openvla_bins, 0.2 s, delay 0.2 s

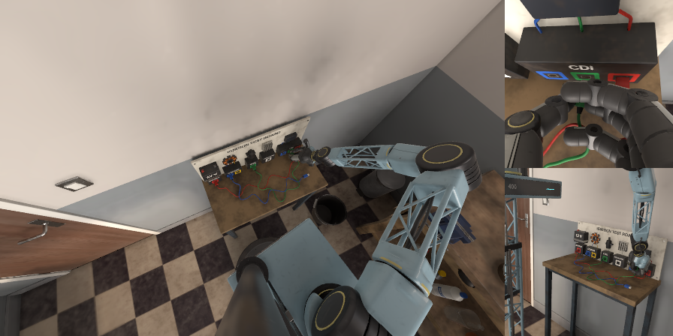R 278 -86 1208, -39 -11 92, 88 -33 33, 11, tips 0 -30 180, 30 -19 146, 0 4 171, -30 -19 147. Base. Head 56 66. Camera 1132, 0 -41 -91

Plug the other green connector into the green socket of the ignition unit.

127 127 128 128 128 128 0 128 128 128 128 128 128 128 128 128 128 128 128 128 128 128 128 128
